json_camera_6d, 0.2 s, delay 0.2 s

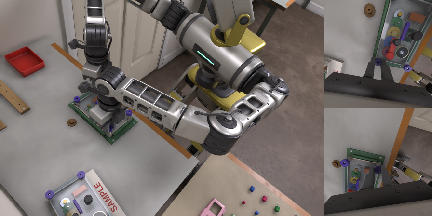R -224 -81 879, -18 59 79, 23 -75 62, 19. L -163 59 788, -18 59 78, 62 -55 56, 17. Base. Camera 737, 18 -59 -78
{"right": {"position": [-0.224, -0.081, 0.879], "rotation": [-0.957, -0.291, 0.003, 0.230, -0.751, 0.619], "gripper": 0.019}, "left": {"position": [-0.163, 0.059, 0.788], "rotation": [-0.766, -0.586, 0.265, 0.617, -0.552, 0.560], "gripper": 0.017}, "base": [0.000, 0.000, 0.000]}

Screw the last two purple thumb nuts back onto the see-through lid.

{"right": {"position": [-0.224, -0.081, 0.879], "rotation": [-0.627, -0.682, 0.376, 0.758, -0.424, 0.495], "gripper": 0.000}, "left": {"position": [-0.163, 0.058, 0.788], "rotation": [-0.243, -0.800, 0.549, 0.953, -0.091, 0.290], "gripper": 0.000}, "base": [0.000, 0.000, 0.000]}
